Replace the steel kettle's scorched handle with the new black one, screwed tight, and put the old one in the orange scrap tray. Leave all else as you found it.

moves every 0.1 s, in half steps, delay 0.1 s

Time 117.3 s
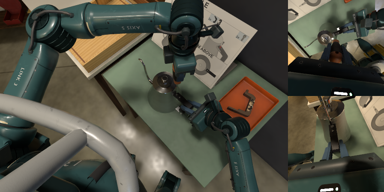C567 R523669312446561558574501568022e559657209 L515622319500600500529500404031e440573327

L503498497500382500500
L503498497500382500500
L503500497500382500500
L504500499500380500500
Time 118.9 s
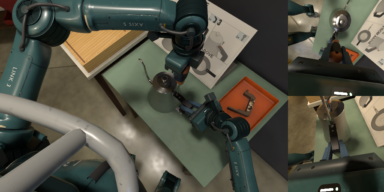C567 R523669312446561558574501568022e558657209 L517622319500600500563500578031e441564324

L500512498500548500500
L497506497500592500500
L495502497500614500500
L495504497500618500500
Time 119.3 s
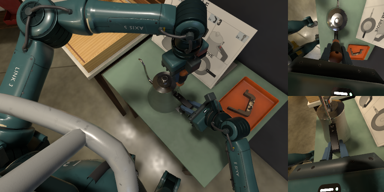C567 R523669312446561558574501568022e558657209 L516623318500600501595500531031e441567325

L496504499500618500500
L494504501498616500500
L494504501498616500500
L494504501500616500500
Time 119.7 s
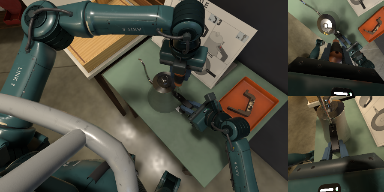C567 R523669312446561558574501568022e558657209 L515623318500600500585500447031e440571327

L497504503500618500500
L497504505499616502500
L497504505499616502500
L497504505500618500500
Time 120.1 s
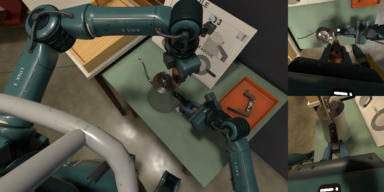C567 R523669312446561558574501568022e558657209 L515623319500600500514500401031e440574327

L499504504500618500500
L501504504499616502500
L501504504500616502500
L501504504500618500500
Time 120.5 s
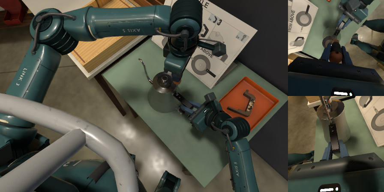C567 R523669312446561558574501568022e558657209 L515623320501600501433501426031e440577328

L503504503499616502500
L505504503500616502500
L504504501500618502500
L504504501500618500500
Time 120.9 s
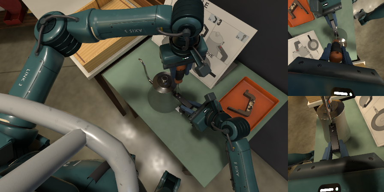C567 R523669312446561558574501568022e558657209 L516623320500600500400500505031e441579328

L504504499500616500500
L504504499500608502500
L502496500500562502500
L500488500500504500500
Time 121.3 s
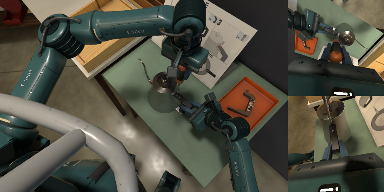C567 R523669312446561558574501568022e558657209 L517623320500600500427500568031e442580328

L496488501500444500500
L496494501500402500500
L496498501500384500500e494484499
L496500501500382500500
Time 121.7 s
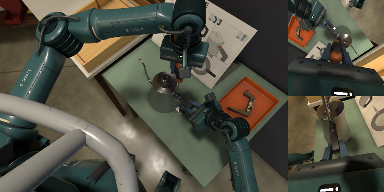C567 R523669312446561558574501568022e558657209 L516622320500600500401500514031e442578328

L494500499500382500500
L495498497500382500500
L497498497500382500500
L497500497500380500500
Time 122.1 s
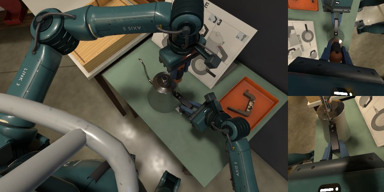C567 R523669312446561558574501568022e558657209 L515622320500600500426500432031e440576328

L497500497500380500500
L499498496500382500500
L501498496500382500500
L501500494500380500500
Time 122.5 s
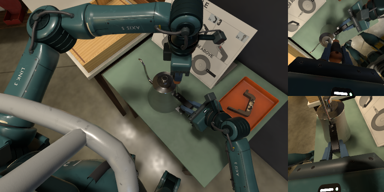C567 R523669312446561558574501568022e558657209 L515621319500600500506500400031e440573327

L502500493500380500500e501480494
L503500497500382500500
L503498497500382500500
L503498497500380500500
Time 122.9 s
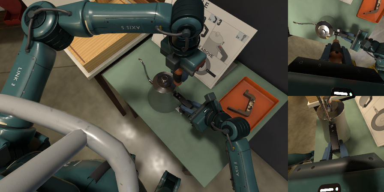C567 R523669312446561558574501568022e559657209 L515622318500600500582500442031e440570326

L506500499500380500500
L506500501500382500500
L506498501500382500500
L504498501500384500500
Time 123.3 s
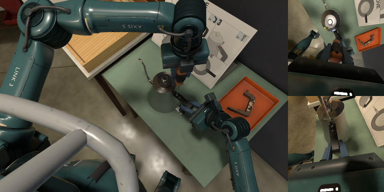C567 R523669312446561558574501568022e559657209 L516622318500600500596500527031e441566325

L502498501500398500500
L502500501500418500500
L502500501500452500500
hold
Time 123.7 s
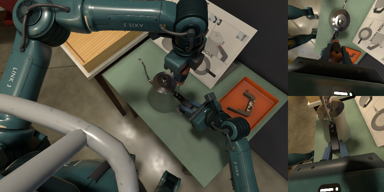C567 R523669312446561558574501568022e559657209 L517622318500600500564500577031e442564323

L500498500500498500500
hold
L500500500
L500500500500500500500
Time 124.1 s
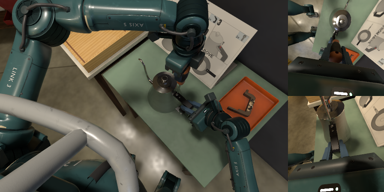C567 R523669312446561558574501568022e559657209 L517622319500600500563500577031e442564323

hold
hold
L498508500
L498516499500508500500
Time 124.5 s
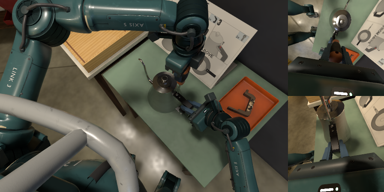C567 R523669312446561558574501568022e559657209 L517622319500600500563500577031e441564323

L497512497500548500500
L497504497500592500500
L495502497498612500500
L494502499498616500500e496514507
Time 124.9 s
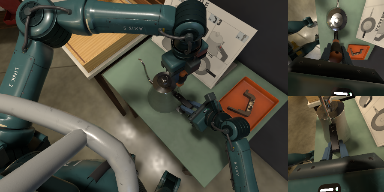C567 R523669312446561558574501568022e559657209 L516624318500600501595500531031e441567325

L494504499498616500500
L494504499500616500500
L494504499500616502500
L495504503499618502500
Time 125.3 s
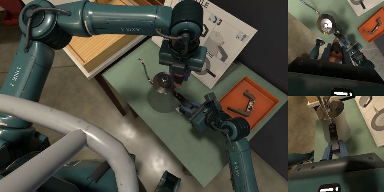C567 R523669312446561558574501568022e559657209 L515623318501600501585500447031e440570326

L495504505499618502500
L495504505499618502500
L497504505500616502500
L497504505500616502500
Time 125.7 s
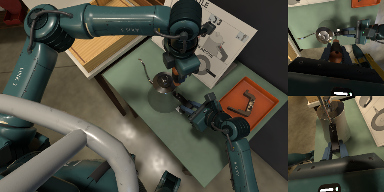C567 R523669312446561558574501568022e559657209 L515623319501600500513500401031e439574328

L499504506500616502500
L499504506499616502500
L501504506500616502500
L503504503500618502500
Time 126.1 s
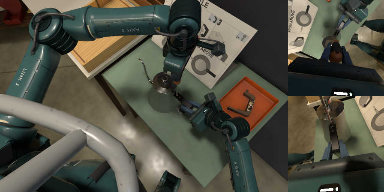C567 R523669312447561558574501567022e559657209 L515623320501600500433501426031e440577328

L503504503500618502500
L503504503500618502500
L504504501500618502500
L504504499500616502500
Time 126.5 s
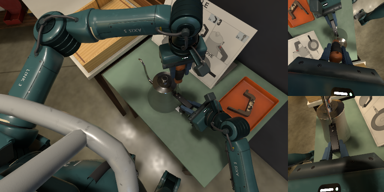C567 R523669312447562558574501567022e559657209 L516623321501600500400501504031e441579328

L504504499500618502500
L504504499500608502500e508502498
L502502500500554502500
L500498500500498502500
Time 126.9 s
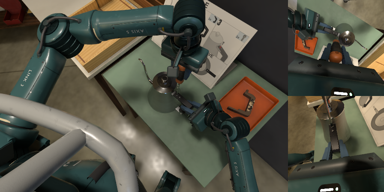C567 R523669312447562558574501567022e558656209 L517623320500600500425500566031e442580328

L498492500500480502500
L498488500500474502500
L496490501500440500500
L496496501500404500500
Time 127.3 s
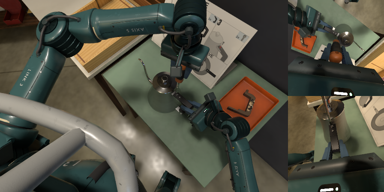C567 R523669312447562558574501567022e558656209 L516622320500600500410500543031e442578328

L496498501500386500500
L496500501500382500500
L496500499500382500500
L495498497500382500500e491482498
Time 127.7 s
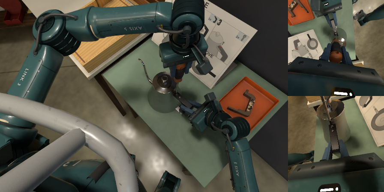C567 R523669312447562558574501567022e558656209 L515622321500600500405500469031e441577328

L495498497500380500500
L497500497500382500500
L499500496500382500500
L499500494500380500500
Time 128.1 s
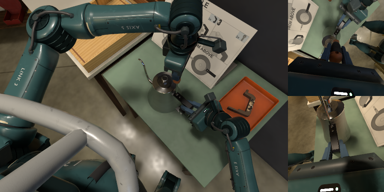C567 R523669312447562558574501567022e559657209 L514622320500600500474500403031e440574327

L499498494502380500500
L501498496500382500500
L503498495500382500500
L505500495500382500500
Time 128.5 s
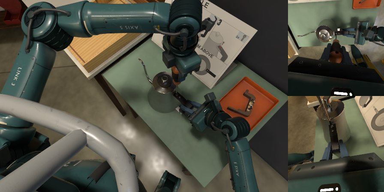C567 R523669312447562558574501567022e559657209 L515622319500600500559500420031e439571327

L505500495500382500500
L505500497500382500500
L506498499500382500500
L506498501500380500500e506476490
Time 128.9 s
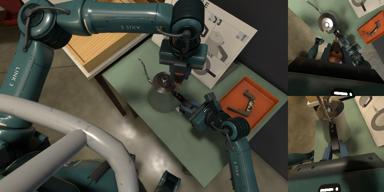C567 R523669312447562558574501567022e559657209 L516622318500600500599500484031e440568326

L506500501500380500500
L505498503500386500500
L503500503500412500500
L502498501500440500500
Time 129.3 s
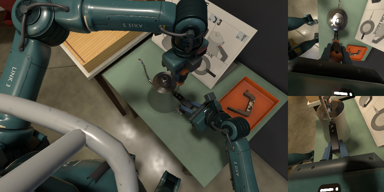C567 R523669312447562558574501567022e558657209 L517622318500600500573500568031e441563323

L502500500500470500500
hold
L500500500
hold
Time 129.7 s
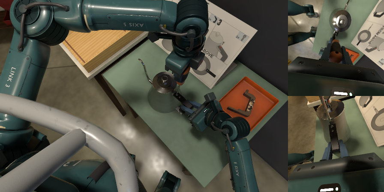C567 R523669312447562558574501567022e558657209 L517622318500600500563500577031e442563323

hold
L500508500
L502516500500506500500
L500512498500540500500
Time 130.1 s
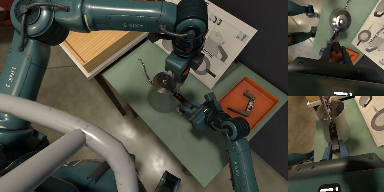C567 R523669312447562558574501567022e559657209 L517623318500600500565500576031e442563323

L497504497500578500500
L497504497498598500500
L497504497498602500500
L495504497498602500500
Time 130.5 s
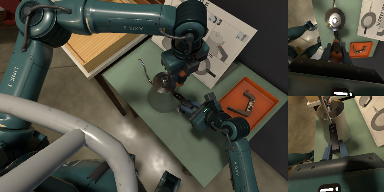C567 R523669312447562558574501567022e558657209 L516624318500600501595500531031e441566324

L496504499498602500500
L496504499498602500500
L496504499498602500500
L496504501498604500500
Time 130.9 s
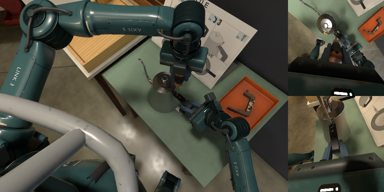C567 R523669312447562558574501567022e558657209 L516623318500600501591500458031e441569326

L496504501498604500500
L496504501498602500500
L497504503498602500500
L499506502498602500500
